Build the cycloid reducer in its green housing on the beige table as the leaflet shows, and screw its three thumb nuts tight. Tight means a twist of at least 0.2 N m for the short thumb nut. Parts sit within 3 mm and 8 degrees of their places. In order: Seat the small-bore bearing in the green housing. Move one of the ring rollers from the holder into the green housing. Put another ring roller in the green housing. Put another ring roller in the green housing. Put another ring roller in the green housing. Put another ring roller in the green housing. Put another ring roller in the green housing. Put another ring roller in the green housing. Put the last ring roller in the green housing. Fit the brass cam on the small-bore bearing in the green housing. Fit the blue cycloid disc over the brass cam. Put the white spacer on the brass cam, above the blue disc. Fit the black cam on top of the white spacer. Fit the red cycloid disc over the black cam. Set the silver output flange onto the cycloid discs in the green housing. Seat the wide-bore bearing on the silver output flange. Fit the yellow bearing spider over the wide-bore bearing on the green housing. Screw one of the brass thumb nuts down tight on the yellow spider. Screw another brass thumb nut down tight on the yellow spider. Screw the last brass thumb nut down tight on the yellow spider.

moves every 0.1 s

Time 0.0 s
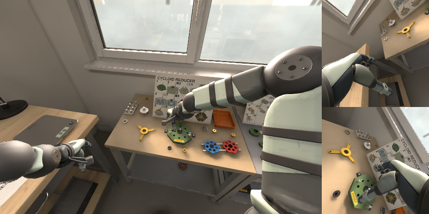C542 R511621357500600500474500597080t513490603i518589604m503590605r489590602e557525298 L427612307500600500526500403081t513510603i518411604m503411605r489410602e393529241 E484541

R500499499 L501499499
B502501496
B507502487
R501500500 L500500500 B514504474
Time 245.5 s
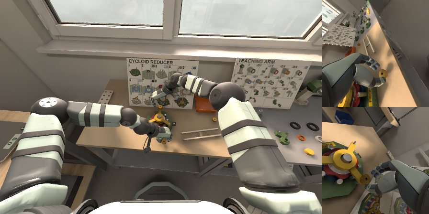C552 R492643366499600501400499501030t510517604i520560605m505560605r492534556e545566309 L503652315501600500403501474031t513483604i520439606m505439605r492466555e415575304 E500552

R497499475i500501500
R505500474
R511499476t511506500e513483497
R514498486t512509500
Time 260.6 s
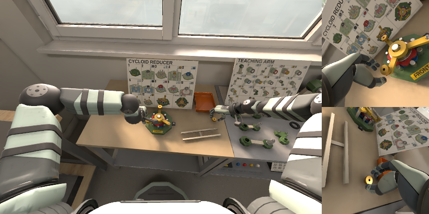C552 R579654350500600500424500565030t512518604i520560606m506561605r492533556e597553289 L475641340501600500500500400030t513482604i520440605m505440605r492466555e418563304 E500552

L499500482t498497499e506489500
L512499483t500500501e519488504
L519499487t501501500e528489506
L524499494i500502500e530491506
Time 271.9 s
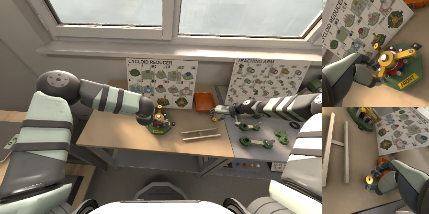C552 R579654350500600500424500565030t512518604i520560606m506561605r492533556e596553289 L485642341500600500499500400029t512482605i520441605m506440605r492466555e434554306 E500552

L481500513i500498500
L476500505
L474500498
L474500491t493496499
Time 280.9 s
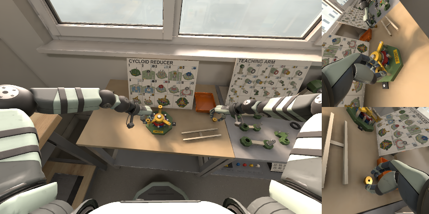C552 R580654349500600500424500565030t512518604i520560606m506561605r492533556e597553289 L480642340501600500409501458013t524473604i520444605m504450604r492466549e406557297 E500552

L500499498500496500500
Lt485472486m501508496r500499498
hold
Lt484472486
hold
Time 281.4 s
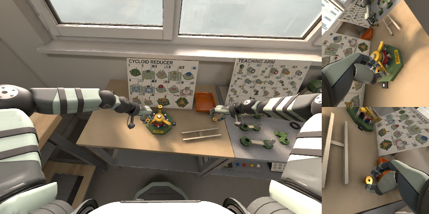C552 R580654350500600500424500565030t512518604i520560606m506561605r492533556e597553289 L480642340501600500412501452014t522473604i521444605m504449604r492465547e406557297 E500552

Lt488481492i498512496m500506497r500499500
Lt497495499i500503499m500502499r500499500
Lt501500500i500499500m501500500r500501500
Lt500501500m501499500r500501500
Li500499500
Lt498501500i500499500m500498500
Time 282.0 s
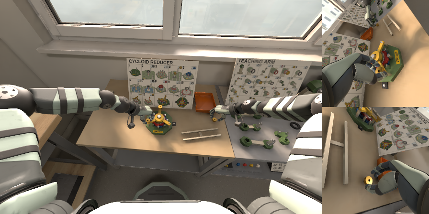C552 R580654349500600500424500565030t512518604i520560606m506561605r492533556e597553289 L480642340501600500412501452018t524475604i521442605m504447604r492465547e406557297 E500552

Lt498503500i500496500m500497500
Lt494507500i500496500m500494500r500501503
Lt492507500i499498500m501493500r500501505
Lt493504500i499500500m501496500r500500506
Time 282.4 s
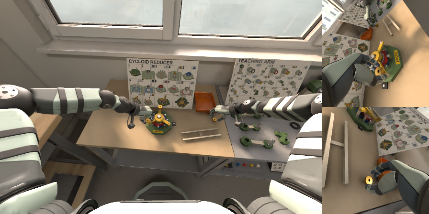C552 R580654350500600500424500565030t512518604i520560606m506561605r492533556e597553289 L480642339501600500412501452028t518481604i521439605m505441605r492466550e406557297 E500552

Lt495501500m501499501r500500505
Li500501500
Lt498499500r500500502
hold
hold
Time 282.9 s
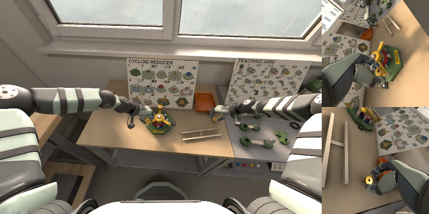C552 R580654350500600500424500565030t512518604i520560606m506561605r492533556e597553289 L480642340501600500412501452029t513482604i520440605m505440606r492466555e406557297 E500552

R499504500
R500509500
R500510500
R500507499
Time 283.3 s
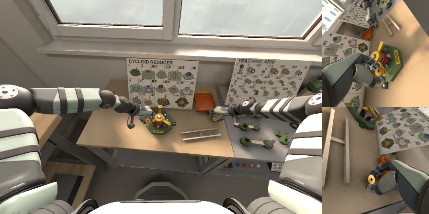C552 R580657350500600500424500565030t512518604i520560606m506561605r492533556e597555290 L480642340501600500412501452029t513481604i520440605m505440606r492466555e406557297 E500552

R499504499
L499499499
hold
hold
Rt501502500i500496500m500497500 L499492499
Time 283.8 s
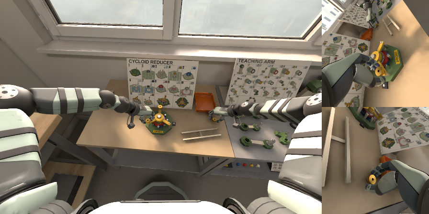C552 R580658350500600500424500565030t512518604i520560606m506561605r492533556e597556291 L480642340501600500412501452029t513481604i520440605m505440606r492466555e406557297 E500552

Rt501504500i500494500m500495500 L498484499
L489482497500498500500
Rt500504500i500494499m500495500 L478484495500496500500
Rt500503500i500496500m500495500 L465486494501493500500
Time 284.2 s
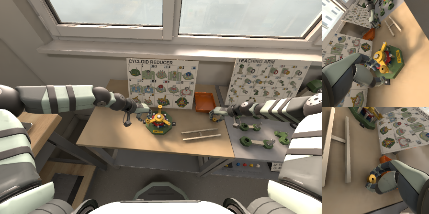C552 R579658350500600500424500565022t513521604i520555606m506556605r492533556e596556291 L475635339501600500413501450029t513481604i520440605m505440606r492466555e402553293 E500552

Rt500498500i500499500m500498500 L457487493501491500500e468499472
Rt500504499i499498499r500500499 L452489492500489500500
Rt501509498i499496498m499498498r500500498 L452490492500489500500
R500499499t501513497i499495498m499496498r500500497 L455492493500490500500
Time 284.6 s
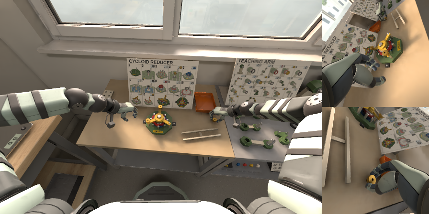C552 R580658350500600500424500565020t513521604i520554605m506554605r492533555e597556291 L456631337501600501422502438029t513481604i520440605m505440606r492466555e388553279 E500552

R499498499 L460494493500491500500
R493493497i499494499r500500498 L466498494500494500500
R483487496500499500500r500500498 L473500495500496501500
R469483493500497500500r500500498 L483503497
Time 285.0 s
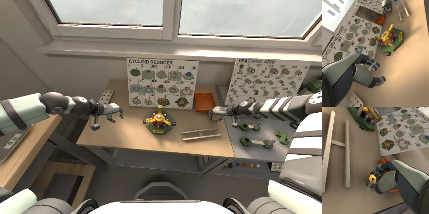C552 R577656349500600500424500564019t513522604i520554605m505554605r492533552e596553291 L442629335501600502428502430029t513481604i520440605m505440606r492466555e380556269 E500552

R458482491500495500500r500500498 L491506498
R453482490500494500500
R451482490500494500500r500500498
R452483489500495500500 L500499499
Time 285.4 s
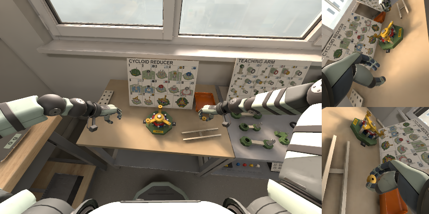C552 R558649346500600500419500558019t513522604i520554606m505554605r492533550e588544292 L440631334500600501429501430029t513481604i520440605m505440606r492466555e380557268 E500552

R452483489500495500500
R452483490500494501500r500501499
R452484490500494501500
R452485489500494500500e478490504
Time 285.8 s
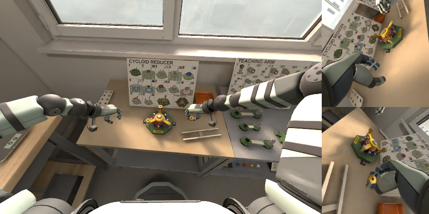C552 R537642342500600500414500551019t513522604i520554606m505554605r492534548e578537293 L440631334500600502429501430029t513481604i520440605m505440606r492466555e380557268 E500552

R452486489500494500500e476490504
R454488490500495500500t500510498r500501499e474492504
R457491491500495501500
R463494492
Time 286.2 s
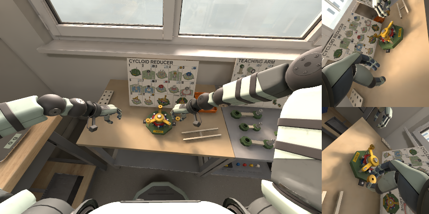C552 R518637338500600500410500544019t512522604i520554606m505554605r492535548e568533295 L440631334500600502429501430029t513481604i520440605m505440606r492466555e380557268 E500552

R472499493500498500500
R483504495
R493507498
R498506499
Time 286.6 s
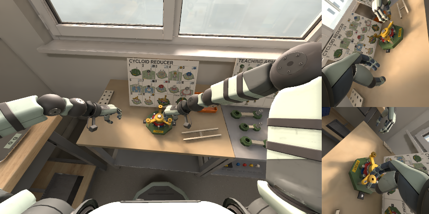C552 R509638336500600500410500543019t512522604i520554606m505554605r492535547e563534297 L440631334500600502429501430029t513481604i520440605m505440606r492466555e380557268 E500552

hold
R501499499
hold
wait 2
R502500499
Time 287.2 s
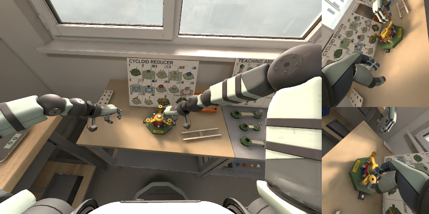C552 R509639336500600500410500543019t512522604i520554606m505554605r492535547e562534297 L440631334500600502429501430029t513481604i520440605m505440606r492466555e380557268 E500552

R503500499 L502499499
hold
hold
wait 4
R500500500
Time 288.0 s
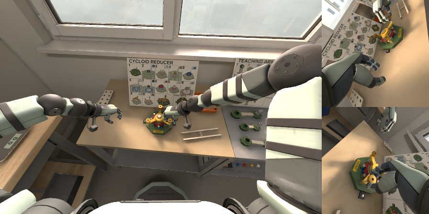C552 R509639336500600500410500543019t512522604i520554606m505554605r492535547e563534297 L440631334500600502429501430029t513481604i520440605m505440606r492466555e380557268 E500552

R500502501499500501500
R500503501
R500503500
R500502499
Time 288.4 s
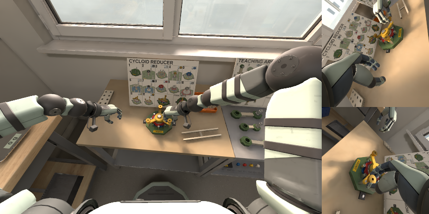C552 R509640337499600499410499543019t512522604i520554606m505554605r492535547e563536298 L440631334500600502429501430029t513481604i520440605m505440606r492466555e380557268 E500552

R501502499
R501502499
R501503499
R501503499t502510497i499493498r499501499
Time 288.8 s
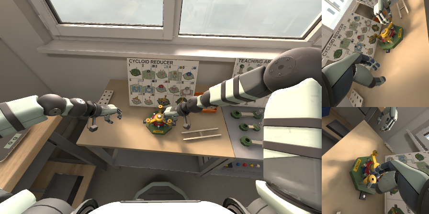C552 R509642337499600499410499543019t512522604i520554606m505554605r492535547e562537299 L440631334500600502429501430029t513481604i520440605m505440606r492466555e380557268 E500552

hold
hold
hold
R502499499501494499500t501505499i499497499m500498499
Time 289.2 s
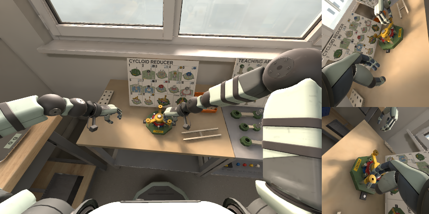C552 R509642337499600499409499542019t512522604i520554606m505554605r491536546e563537299 L440631334500600502429501430029t513481604i520440605m505440606r492466555e380557268 E500552

R505498499501488499500t500500501i499500500m500500501
R510499506501485499500t500499500i500501500m500501500
R513499514501484500500
R504499516501484500500t499498499i500497499m500501499
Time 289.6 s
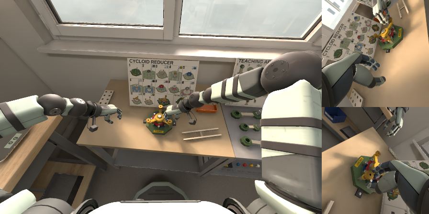C552 R512642341500600501402499521024t513522604i521560607m505555605r491536546e563539300 L440631334500600502429501430029t513481604i520440605m505440606r492466555e380557268 E500552

R492500511500484500500t499498500i499496499m500502500 L502499500
R483500498500484500500t500497500i499500499m500504500
R482499487500485500500i500504499r500499504
R489499479500485500500i500504500r501497505
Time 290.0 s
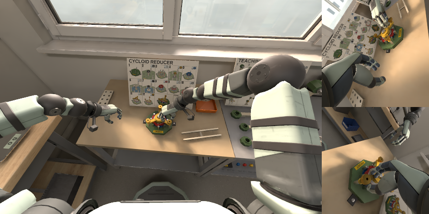C552 R505642339500600501400500499030t510517604i520559605m505559605r491536548e558542302 L440631334500600501429501430029t513481604i520440605m505440606r492466555e380557268 E500552

R499499474500485500500m500501500r501498506
R509500474500484500500
R515499478499484501500t510508501
R519499492500485500500t507509500
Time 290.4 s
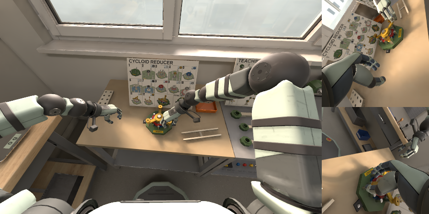C552 R509642331499600500403500476030t513518604i520561605m505560605r492534553e558540301 L440631334500600502429501430029t513481604i520440605m505440606r492466555e380557268 E500552

R519500507500485500500t502503500r500500501
R513501518500485500500t499500500r500500502
R505500523499485500500
R495500524500488499500
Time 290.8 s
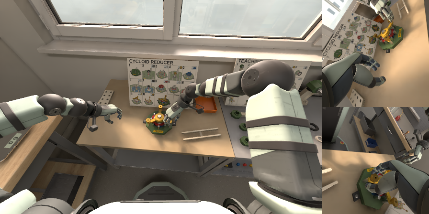C552 R512642338499600499411499455034t513519604i521563606m506569607r492534555e557546304 L440631335500600502429501430029t513481604i520440605m505440606r492466555e380557269 E500552

R488501521501492499500t499499500i500499500m499490499
R484500514i498494499m500490498
R483500503i497491499m500497499
R486499489i499495499m500501500
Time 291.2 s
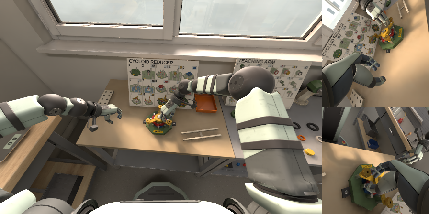C552 R505642341500600500413500451028t513519604i520560605m505558605r492534555e553551306 L440631334500600501429501430029t513481604i520440605m505440606r492466555e380556267 E500552

R492499480i500499500
R501499477i500501500
R509500477
R516500480t505503500i500501500
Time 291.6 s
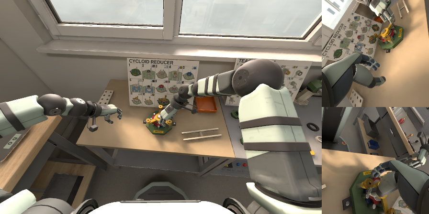C552 R507642333500600501413501451037t504510604i520560605m505560605r492534555e552545303 L440631334500600501429501430029t513481604i520440605m505440606r492466555e380556267 E500552

R520499485t511508500 L501498498500500500500
R519499496t509510500
R516500508t502503500
R509501517t499500500
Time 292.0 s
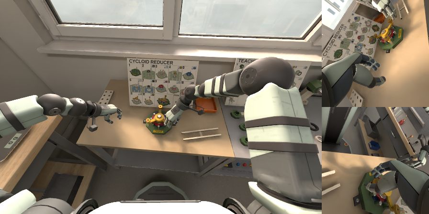C552 R513642334500600501413500451028t514520604i520560605m505561605r492534555e555544304 L440631334500600501429501430029t513481604i520440605m505440606r492466555e380557268 E500552

R502500522
R493499523
R487500521m498490498 L501500500
R484500515501501500500m499488498
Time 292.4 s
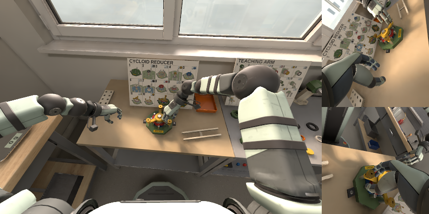C552 R509642342500600500413500451032t513519604i521566606m505561605r492534555e555550306 L440631335500600501429501430029t513481604i520440605m505440606r492466555e380557268 E500552

R483501504i498491499m500495499
R486500490i499495500m500500501
R491498480i500499500r500500501
R500498476m500502500
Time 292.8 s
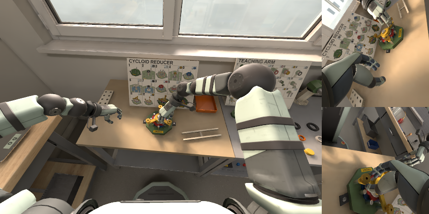C552 R504642337500600501413500451029t511517604i520559605m505559606r492534555e551549305 L440631334500600501429501430029t513481604i520440605m505440606r492466555e380557268 E500552

R508499477
R516500480i500501500e510490496
R520500484t510508500
R519499494t509510500
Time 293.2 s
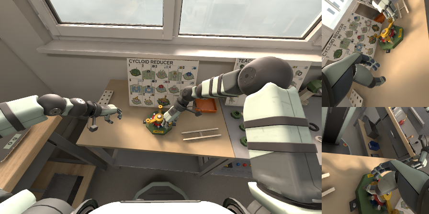C552 R510642331500600501413500451030t513518604i520560605m505560605r492534556e554544303 L440631334500600501429501430029t513481604i520440605m505440606r492466555e380557268 E500552

R516499507t502504500
R510501517t499500500
R502501522
R493500523
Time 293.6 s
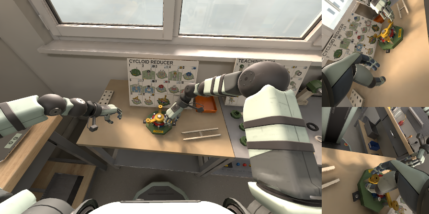C552 R513642338499600500413499450034t513519604i520562605m507569606r492534556e556547305 L440631335500600501429501430029t513481604i520440605m505440606r492466555e380557269 E500552

R488500522m498491499
R484500515m499489498
R483500504i498491499m500496499
R486500491m500499500
